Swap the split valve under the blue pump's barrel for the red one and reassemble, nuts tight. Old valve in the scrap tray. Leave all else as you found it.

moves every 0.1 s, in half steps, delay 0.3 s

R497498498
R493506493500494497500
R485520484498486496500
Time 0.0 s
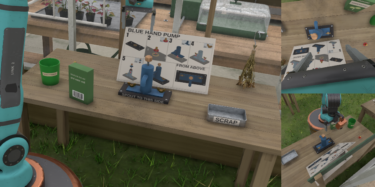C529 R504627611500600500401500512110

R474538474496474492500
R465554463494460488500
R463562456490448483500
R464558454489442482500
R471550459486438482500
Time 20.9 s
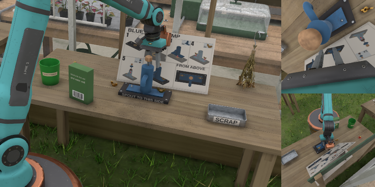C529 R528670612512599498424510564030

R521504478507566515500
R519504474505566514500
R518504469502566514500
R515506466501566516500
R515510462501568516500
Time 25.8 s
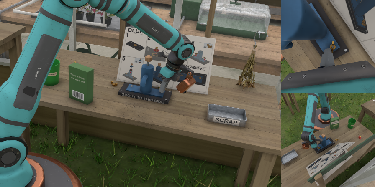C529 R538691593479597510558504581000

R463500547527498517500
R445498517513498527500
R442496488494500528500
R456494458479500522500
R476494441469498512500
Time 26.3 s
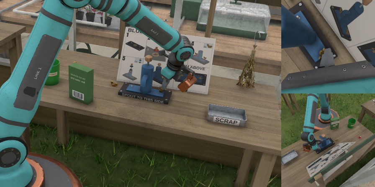C529 R536691603475593528558492581000

R507494443471498496500
R536494457478498479500
R553496484494500471500
R556494511507500470500
R539496538520500480500
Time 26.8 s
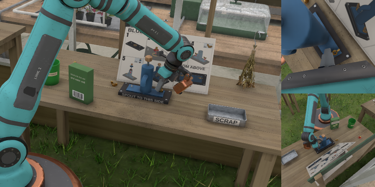C529 R533691593470595510558509581000

R517498555527498490500
R484500555530498507500
R458500544525498520500
R443498513510500527500
R443496483492500529500
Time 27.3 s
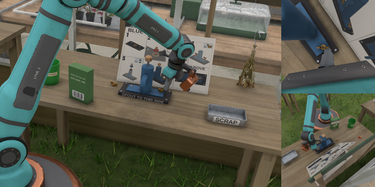C529 R540691600482596523558491581000

R460494453478500521500
R482496440470498508500
R514494443471498492500
R541494461479498478500
R555494488494500471500
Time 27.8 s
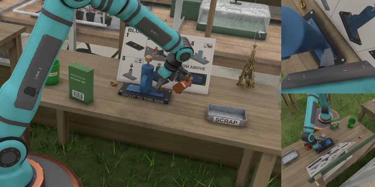C529 R531691597466593517558506581000

R554494517508500471500
R534496542521500481500
R513498554530498492500
R486500549528498506500
R470500538522500514500
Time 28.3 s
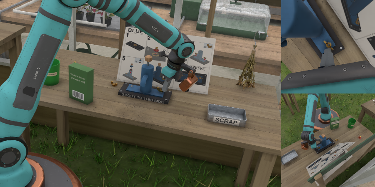C529 R541690596483597515558498581000

R458498521512500521500
R452496505502500524500
R455496484494498522500
R464496469486498519500
R477496456479498512500
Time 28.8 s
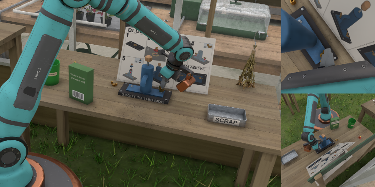C529 R535691603473592528558493581000

R490496453476498505500
R509496457476500495500
R524496463481500486500
R538494475488498479500
R541494488495498476500
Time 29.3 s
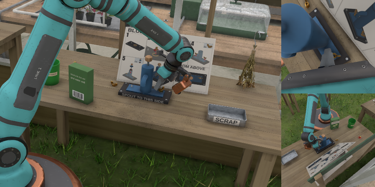C529 R530690595465593514558509581000

R541494505502498477500
R537496517508500479500
R528496530516500485500
R515498538521500491500
R498498540523498499500
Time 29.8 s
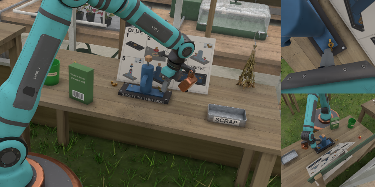C529 R540690593481598511558502581000

R483500540522498506500
R470498535519498514500
R461498526516500519500
R456498505505500524500
R456498485494500522500
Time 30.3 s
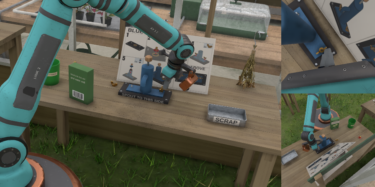C529 R539690602480595526558490581000

R461496469485498521500
R469496460481498516500
R487496456478498506500
R506496455476498495500
R523494462479498488500
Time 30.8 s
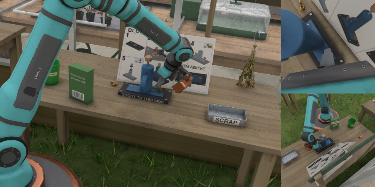C529 R530690599465591522558503581000

R534494470484498481500
R535496483491500481500
R527496493495500484500
R517496497498500489500
hold
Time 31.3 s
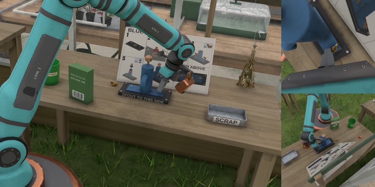C529 R535690592473596508558509581000

hold
hold
R498490499
R496482499500500503500
R495476496499500502500
R497478493497500500500
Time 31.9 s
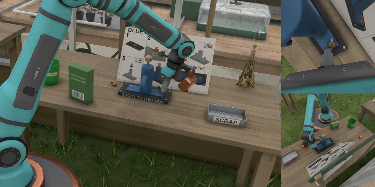C529 R537690591478597508559507581000

R497484493
hold
hold
R498496499
hold
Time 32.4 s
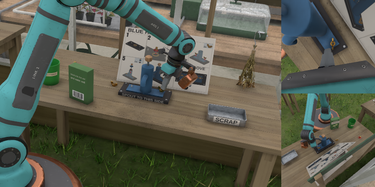C529 R537686591477597506558509581000

hold
R494498515509500501533
R489502532516500502500
R487512538518500503500
R488520533518500503500
R492526521
R496522509
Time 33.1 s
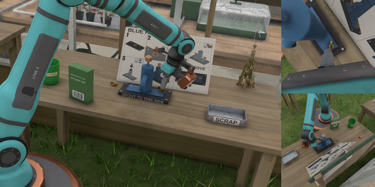C529 R536687595476596513558503581000

R498514503
R498504499
hold
hold
hold
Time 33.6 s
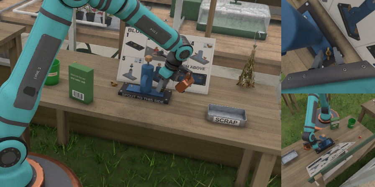C529 R535692598475595518558500581033

R498498499500500500467
hold
hold
R498496499
hold
hold
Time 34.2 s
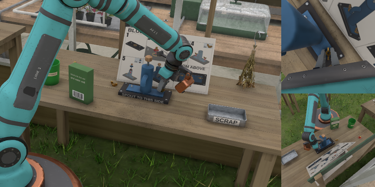C529 R535692598475595518558500581016

R498492499500484500500
R498488499500470500500
R498488499500474500500
hold
hold
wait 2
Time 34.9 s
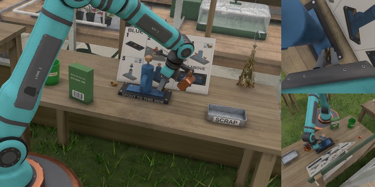C529 R535690598473595514547500588016

R501484498500498500500
R507472497501494498500
R521474495501486498500
R535488493500476497500
R557506492498462499500
R571516490498450499500
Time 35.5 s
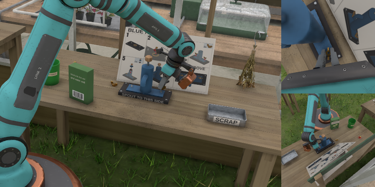C529 R536687598473595514543500590016

R577522489500446500500
R573524489500450500500
R556532491502462501500
R537540493500474503500
R518538496500486500500
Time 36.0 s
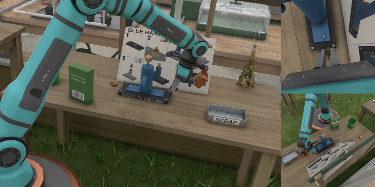C529 R552691596470595502508500600016

R507528497
R500512500
R498504499
R498502499500500500500
hold
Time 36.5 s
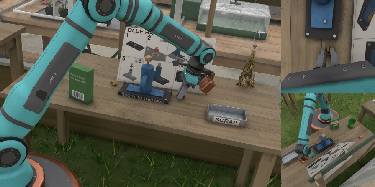C529 R557698595469595499496500600016

hold
R498502499500500500540
R498502499500500500540
R498502499500500500540
R498498499500500500540
R498496499500500500524
R498496499
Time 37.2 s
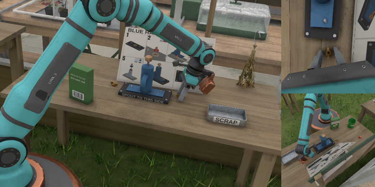C529 R557699595469595499496500600056

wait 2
R498486499
R497466498
R489438492504498495500
R472416480508494489500
R453404466514488481500
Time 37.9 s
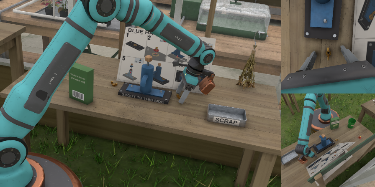C529 R557698595469595499496500600080

R439404455517484473500
R429408451518482469500
R425412450517480466500
R421414452517478466500
R417418454517476463500
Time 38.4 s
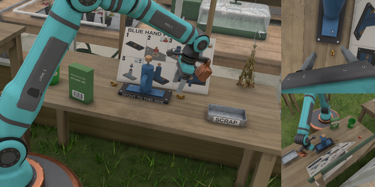C529 R548679589482598505488492599080

R409424459517474460500
R401432465517472456500
R396450479519466454500
R397476499517462453500
R411504524515460452500
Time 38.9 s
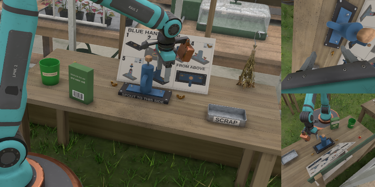C529 R529661579509598518466486593080

R433526548514462451500
R459534557512466457500
R481532550509476467500
R494522535507484480500
hold
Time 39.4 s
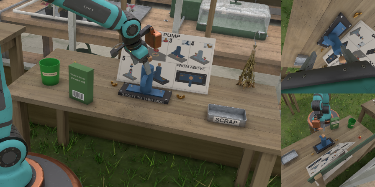C529 R510660583537586537436495577080

R501502506
R500498500
hold
hold
hold
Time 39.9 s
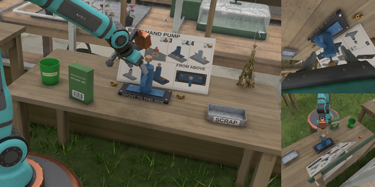C529 R509664589543579543429500570080

hold
R510508510
R522522524
R539534541500502500500
R549538548
R546530546
R533518534
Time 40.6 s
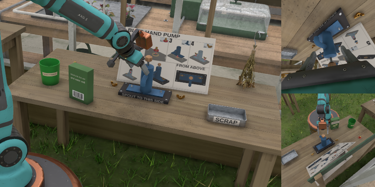C529 R511667592542580543429500570080

R517504517
hold
R500498500
hold
hold
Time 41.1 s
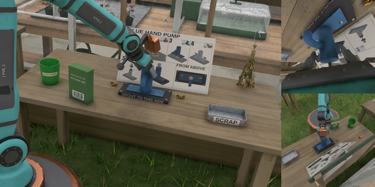C529 R520672600543580543429500571080

R498498499500500500460
R498496499500500500460
R498496499500500500460
R498496499500500500460
R498496499500500500490
R498496499500500500490
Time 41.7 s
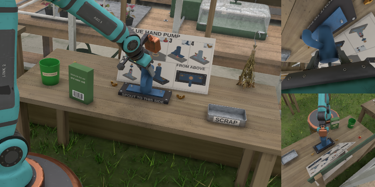C529 R520672600543580543429500571054

R498496499500500500490
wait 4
R497492498
R497486498
R498476499
R500464497501500498500
R500454497
R498448496
R498450489
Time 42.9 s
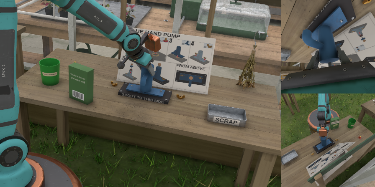C529 R520670600543580543429500571054

R500460476501504498500
R505482449501508498500
R510498421501512498500
R512512395500516500500
R514516379500520500500
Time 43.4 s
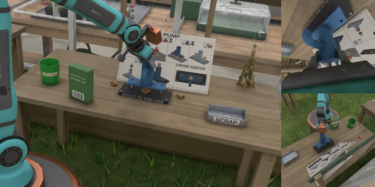C529 R520662596544579542431500572054

R515522375500522500500
R515524380500522500500
R512538405500518500500
R505550435
R502546467498506499500
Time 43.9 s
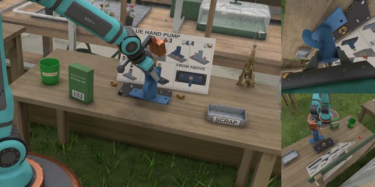C529 R524667570550579536442499582054

R499534484
R498516496
R497504498
hold
hold
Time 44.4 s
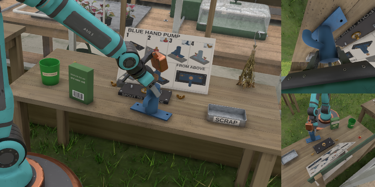C529 R525676562551579532447500585054

R498500499500500500526
hold
hold
hold
R497496498
R487488491
